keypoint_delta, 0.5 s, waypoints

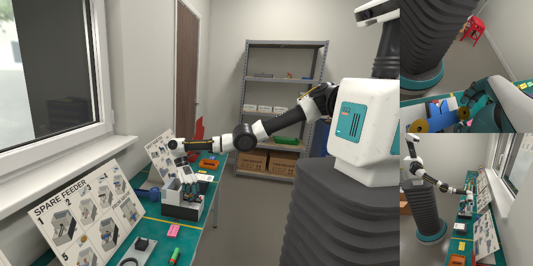R -19 551 891, 0 100 0, 54 0 -84, 33, tips 15 23 124, 24 71 125, 7 71 126, -10 41 66, -21 39 59. Base. Camera 1424, 1 27 96, 100 -4 0

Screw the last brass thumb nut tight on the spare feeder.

R500500499517500475483500527t501523495i499486498m499483497r500500498l500500498 B500500500
